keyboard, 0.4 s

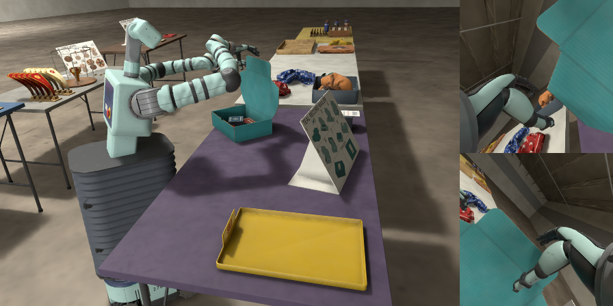R 70 355 1751, 46 85 26, 74 -53 41, 81, tips 13 -11 103, 18 89 104, 3 89 105. L 44 467 1999, 65 76 4, -76 65 -3, 57, tips 13 -5 104, 18 -74 105, 4 -74 105. Base. Camera 698, -3 43 90, 100 6 0

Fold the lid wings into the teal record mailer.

R> d16 f5 w8 k2 j2
